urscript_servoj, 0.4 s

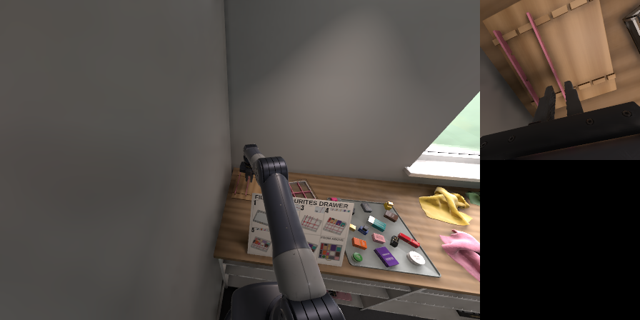R joints -8 77 32 0 71 24, 711 88 93, 0 0 -100, -28 -96 0, 18. Torso joints 589. Base. Camera 27 153 825, 77 -1 -64, -1 -100 0
servoj([-0.1323, 1.3420, 0.5649, 0.0023, 1.2310, 0.4113])
rq_move(213)
set_torso([0.589])
set_base([0.000, 0.000, 0.0000])

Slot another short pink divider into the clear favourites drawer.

servoj([-0.1444, 1.3669, 0.5410, 0.0018, 1.2311, 0.3363])
set_base([0.000, 0.000, 0.0004])
